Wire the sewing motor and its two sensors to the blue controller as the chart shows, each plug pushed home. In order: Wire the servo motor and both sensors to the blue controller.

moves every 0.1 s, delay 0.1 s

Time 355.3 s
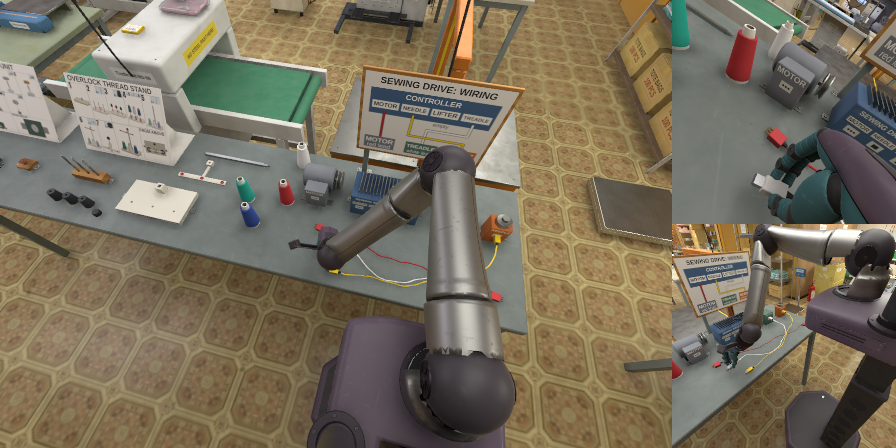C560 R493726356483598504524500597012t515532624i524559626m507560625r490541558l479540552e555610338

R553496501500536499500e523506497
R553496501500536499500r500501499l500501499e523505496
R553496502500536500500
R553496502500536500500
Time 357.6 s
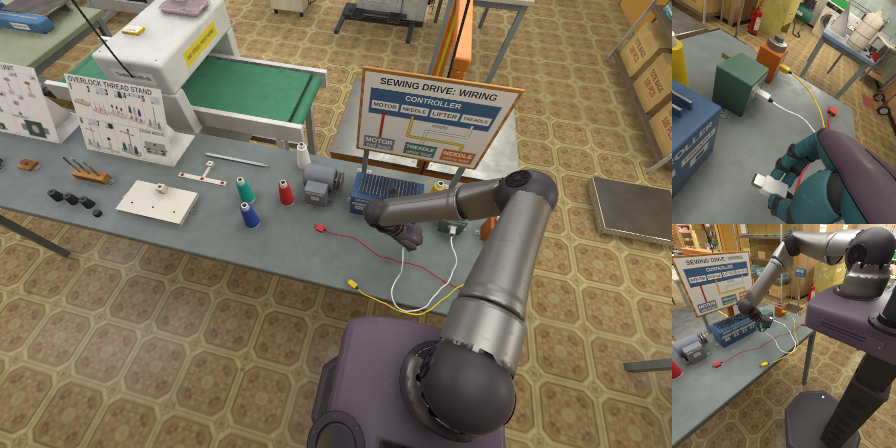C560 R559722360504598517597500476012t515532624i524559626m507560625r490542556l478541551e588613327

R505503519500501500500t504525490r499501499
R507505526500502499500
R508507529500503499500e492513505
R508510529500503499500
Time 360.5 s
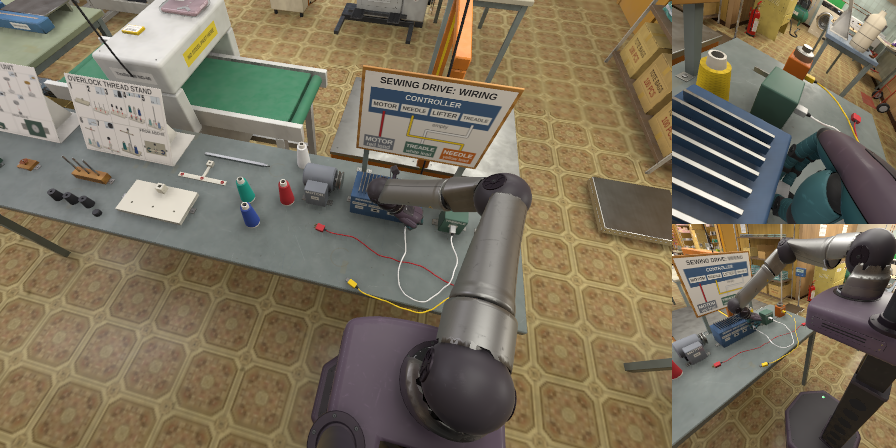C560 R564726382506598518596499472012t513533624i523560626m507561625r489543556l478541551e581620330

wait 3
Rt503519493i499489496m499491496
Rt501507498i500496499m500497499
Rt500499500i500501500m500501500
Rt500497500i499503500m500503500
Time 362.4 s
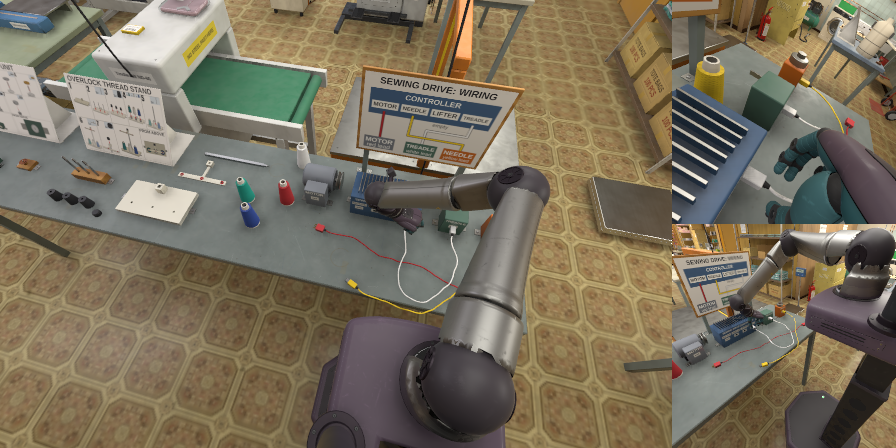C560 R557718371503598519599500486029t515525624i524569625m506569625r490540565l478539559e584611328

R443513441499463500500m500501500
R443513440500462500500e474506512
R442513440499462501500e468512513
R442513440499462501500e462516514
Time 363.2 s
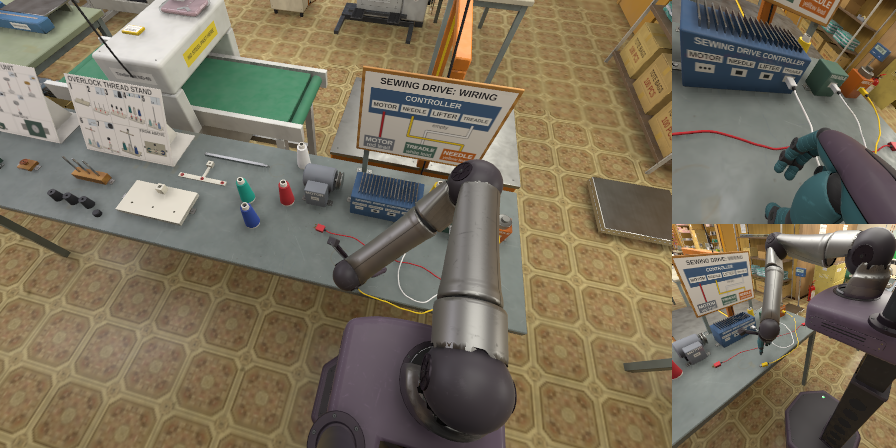C560 R522726336490599514580500560032t515523624i524571625m506571625r490540566l479540559e565617336

R475506472500483500500
R486503484
hold
hold
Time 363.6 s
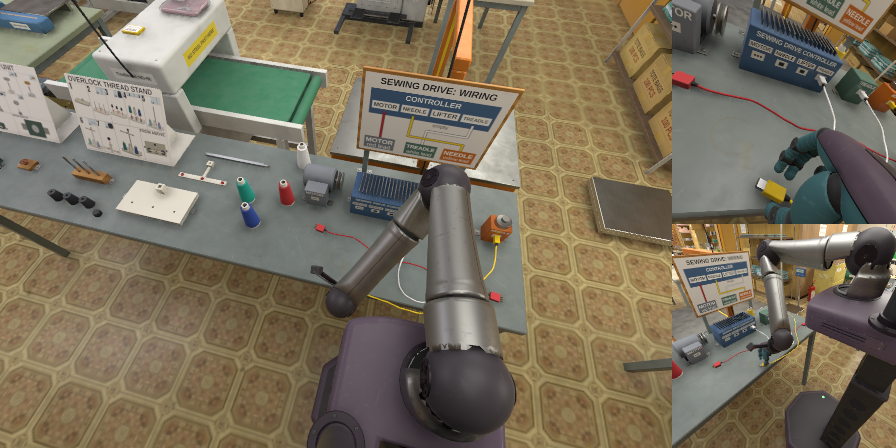C560 R511729326487599511563500577032t515523624i524571625m506571625r490540566l479540559e554622338

hold
hold
R504502500t501503500m500499500
R508505501t501511498i499496500m500495499r500500499l500500499
R512512502t501504500i500499500m500499500r501500500l500499500
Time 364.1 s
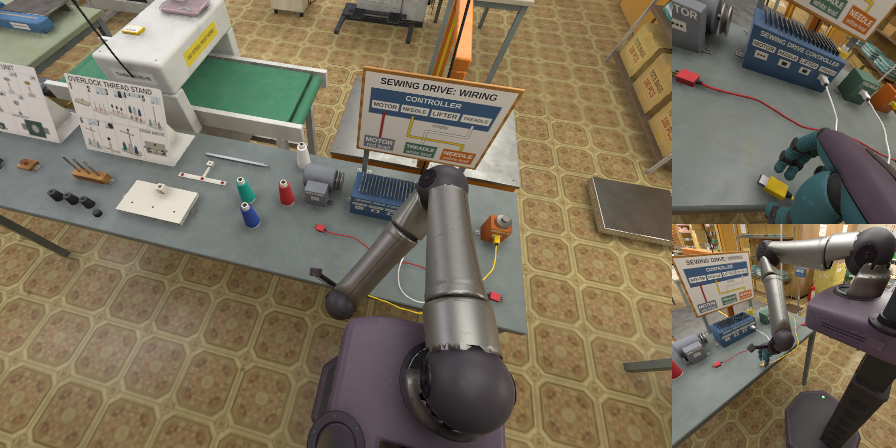C560 R511729326487599511563500578030t515525624i524570625m506570625r490540566l479540559e554622338

R513518502t501511497i499494499m500494498r500500498l500500499
R510520502t500499500i500499500m500499500r500500501l500500501
R506517501t500506499i500497500m500496500r500500499l500500499
R503510500t499497502i501498501m500498502r500500501l501500501
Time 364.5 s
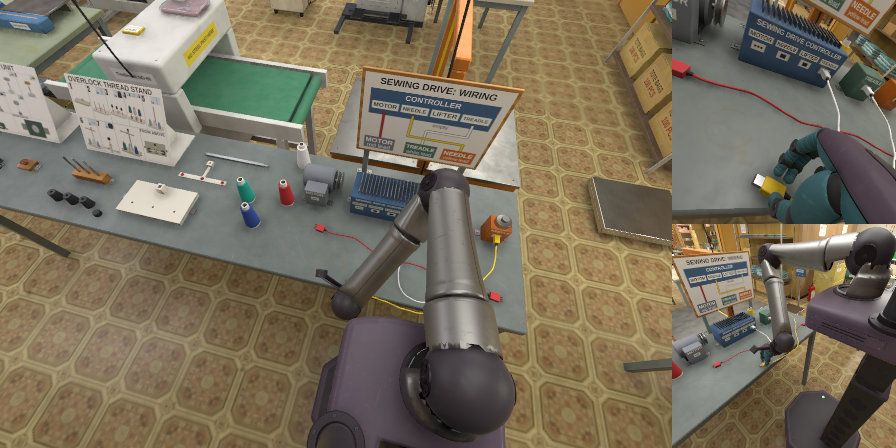C560 R515735326487599511563500578018t516533623i523566625m506566624r490540565l478539559e556624337

R501505499t499496502i500497501m500497501r500500501
Rt499494501i500496500m500501500
Ri500494500
Ri500494500
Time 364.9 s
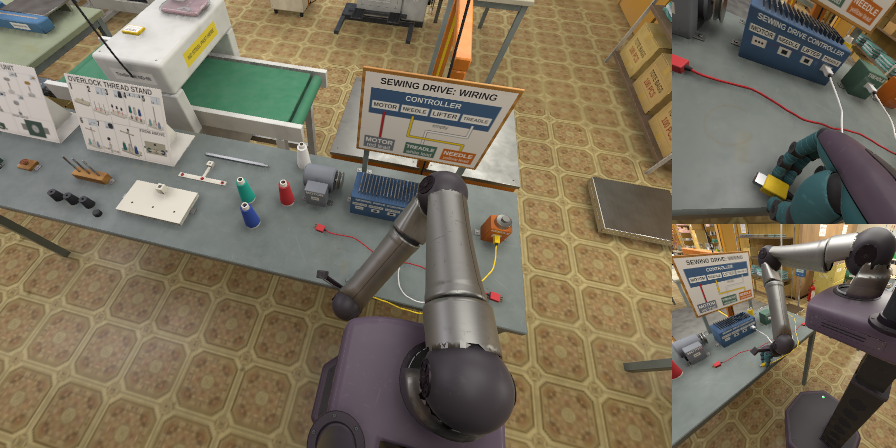C560 R515737327487599511563500578020t515528624i524561625m506565625r490540566l479539559e555626337

Rt500499500i500495500
Ri500494499
Rt501502500i500498499
Rt501513497i499495498m500495498r500500498l500500499
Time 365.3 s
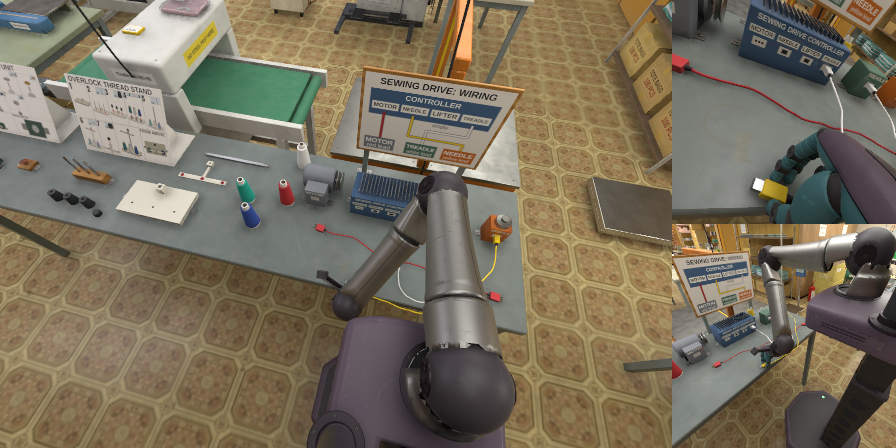C560 R515737327487599511563500577019t514526624i524556625m506565625r490540566l479539559e555626337

Rt503523493i498491496m499491496r500500497l500500497
Rt503526491i497487495m499489496r500500497
R501498499i497485494r500500497l501500497
R501492499i496484494m500491497r500500497
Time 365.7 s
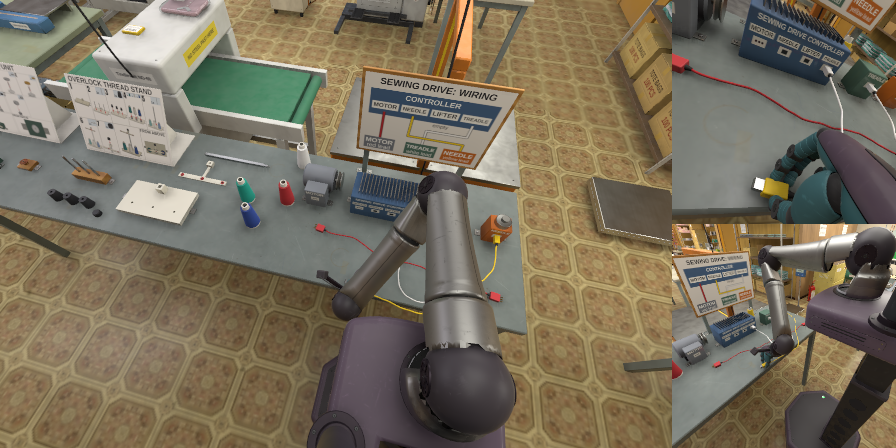C560 R515737327487599511563500577013t514531623i524557625m506561623r490540563l479539557e555626337

R501485501500501500500r500500497l501501498
R503475507500507500500t504524491r500500497l500500498
R507470516500514500500l500500498e518477499
R511474527500522500500t505524491r500501497l500500498e522482497
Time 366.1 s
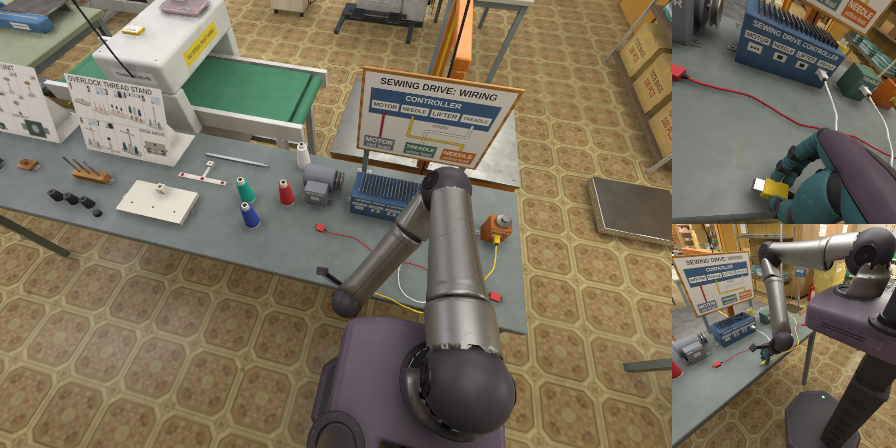C560 R516730329487599512568500573012t514531624i523557626m506561624r490540559l479540554e558621337

R514482535500528500500e524489496
R515489540500533500500
R515491542500534501500r499501499l500501499
R515492542500535501500
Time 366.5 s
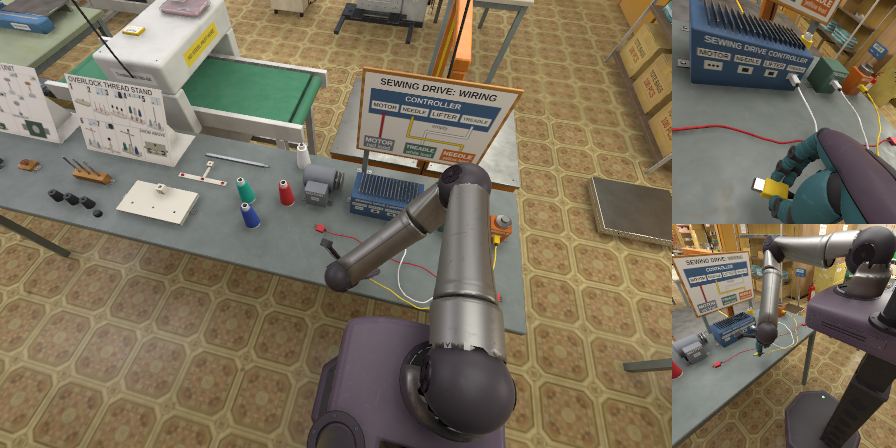C560 R520726339491599515586500551012t514531624i523557626m506561624r490541557l479540552e564619336

R515492542500535500500
R515492542500535500500r500501499l500501499
R515492542500534500500e506510498
R515492540500532500500e503509499
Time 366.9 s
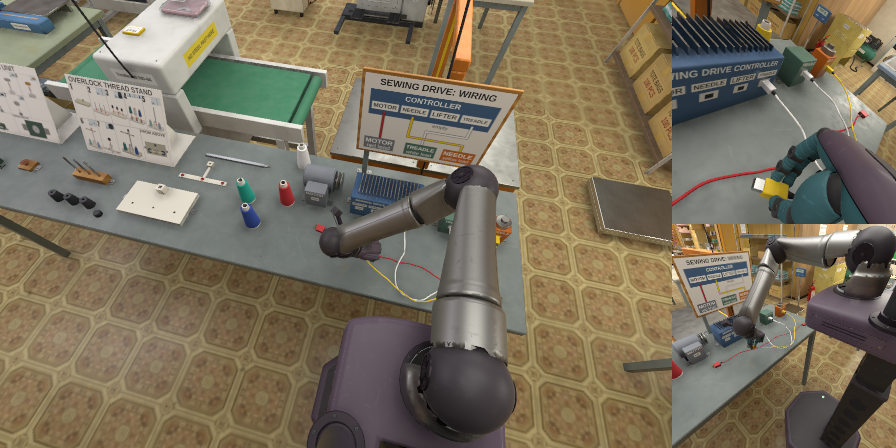C560 R525724355498599517600500509012t514531624i523557626m506561624r490542556l478542551e568620335

R514493537500530500500e502509499
R511494529501524500500
R508496521501517500500
R505498511501510500500
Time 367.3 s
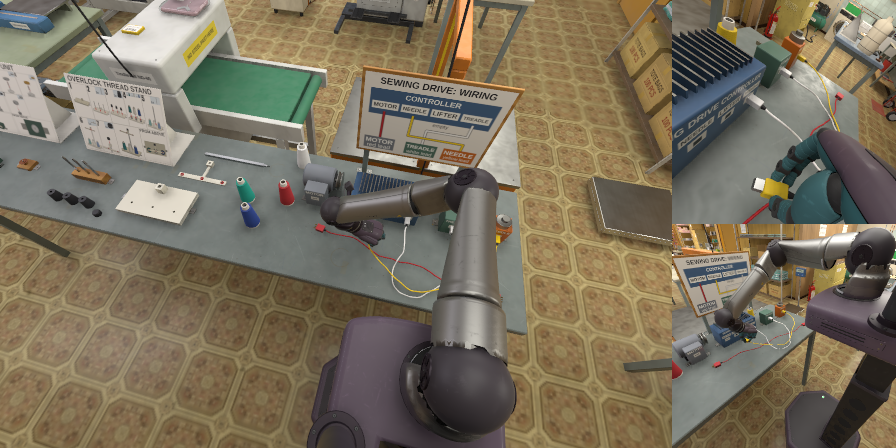C560 R529721365503599517598500481012t514531624i523557626m506561624r490542556l478542551e568621335

hold
hold
R500499499500500500500
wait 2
R503500507500501500500
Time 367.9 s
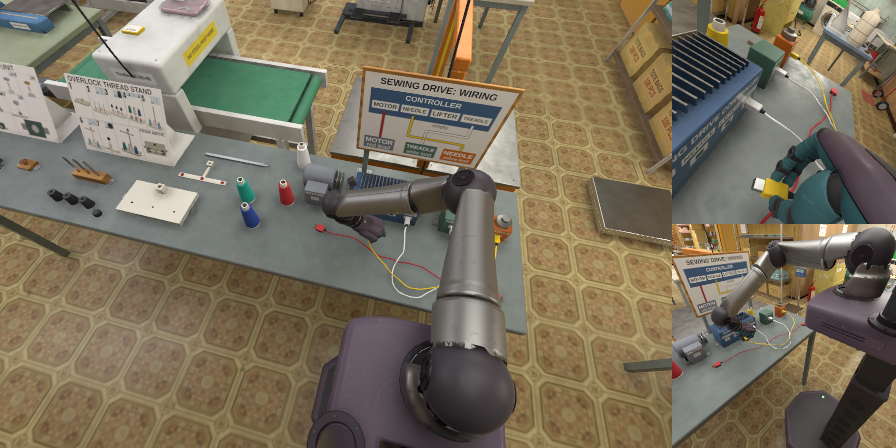C560 R530721368504598517597500476012t514531624i523557626m506561624r490542556l478542551e567622335

R505501515500502500500
R508504524501505499500
R508507528501508498500
R509509529502511498500
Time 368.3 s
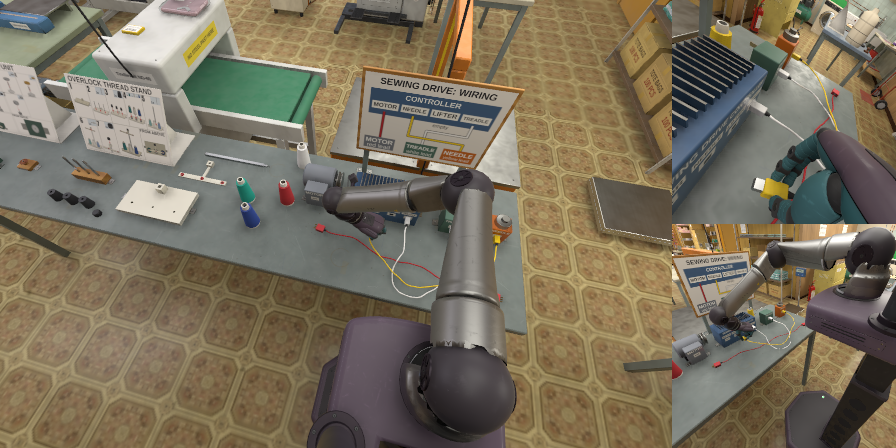C560 R531722372505598517596500474012t514531624i523557626m506561624r490542556l478542551e566623335

R508510527502512498500
R507508521502510498500
R505506514501507499500
R503502508
